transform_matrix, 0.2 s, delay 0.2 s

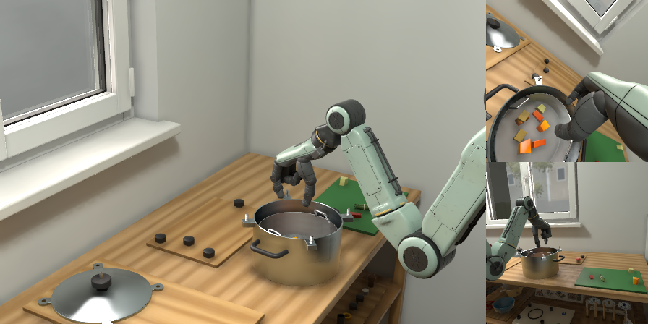R 579 63 959, 2 -6 -100, 98 17 0, 34, tips 19 19 149, 19 92 150, 8 52 88, -13 48 79. Base. Camera -448 1210 1662, 67 -64 -37, -68 -73 2
matrix: -0.173 0.985 0.015 0.579 0.983 0.174 -0.060 0.063 -0.062 0.005 -0.998 0.959; gripper: 0.034; thumb: 0.019 0.019 0.149; index: 0.019 0.092 0.150; middle: 0.008 0.052 0.088; ring: -0.013 0.048 0.079
base: 0.000 0.000 0.000

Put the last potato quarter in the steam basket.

matrix: -0.222 0.974 0.039 0.625 0.961 0.225 -0.162 -0.046 -0.167 0.001 -0.986 0.959; middle: 0.008 0.052 0.090; ring: -0.013 0.048 0.080
